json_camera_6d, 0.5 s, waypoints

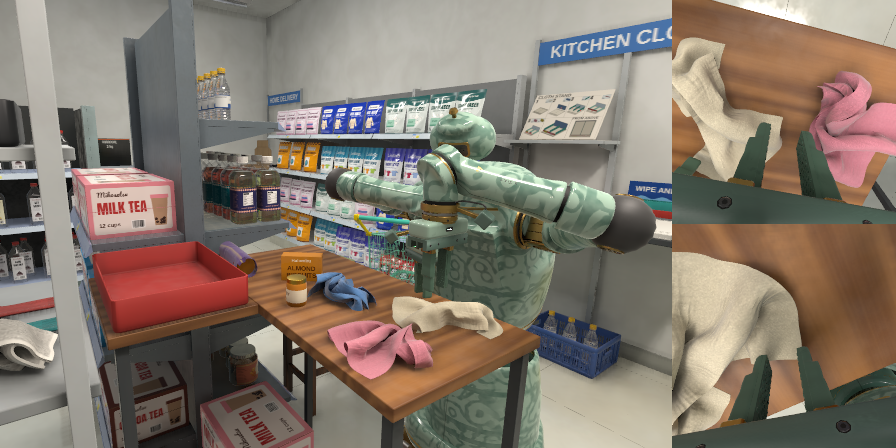R 206 156 958, -2 98 20, -34 -19 92, 26. L 186 110 759, -1 98 20, -82 10 -57, 27. Base. Camera 374, 2 -98 -20
{"right": {"position": [0.206, 0.156, 0.958], "rotation": [-0.940, 0.053, -0.337, -0.340, -0.195, 0.920], "gripper": 0.026}, "left": {"position": [0.186, 0.110, 0.759], "rotation": [0.576, 0.169, -0.800, -0.817, 0.103, -0.567], "gripper": 0.027}, "base": [0.000, 0.000, 0.000]}

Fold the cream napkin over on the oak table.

{"right": {"position": [0.206, 0.176, 0.961], "rotation": [-0.940, 0.053, -0.337, -0.341, -0.195, 0.920], "gripper": 0.026}, "left": {"position": [0.186, 0.110, 0.759], "rotation": [0.581, 0.166, -0.796, -0.814, 0.099, -0.573], "gripper": 0.027}, "base": [0.000, 0.000, 0.000]}
